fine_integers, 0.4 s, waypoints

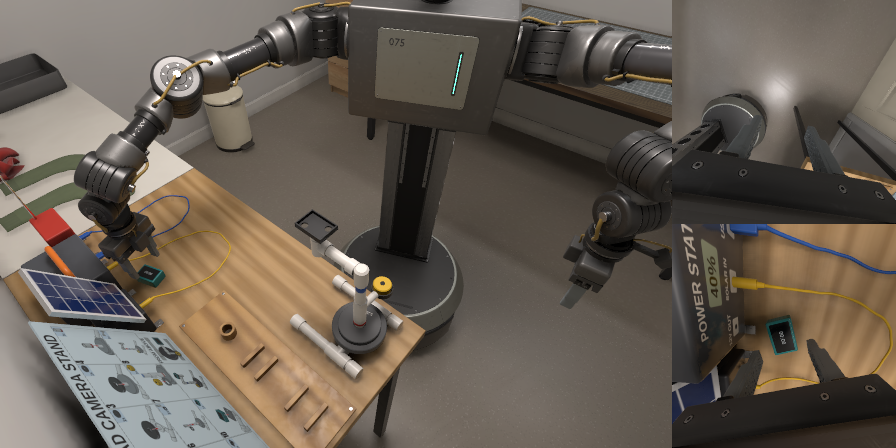R 608 -551 830, 0 0 -100, -100 8 0, 62. L 480 373 944, 0 0 -100, 95 -31 0, 60. Base. Camera 1013 90 1587, -64 -23 -73, -31 95 -2
60797,-55104,82989,21333,-23028,-40,6209,47998,37323,94385,-25393,-18463,-13,6020,0,0,0

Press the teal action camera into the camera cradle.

61021,-55893,81868,21418,-22918,91,6209,47974,37392,94365,-25398,-18466,-1,6020,2,0,0
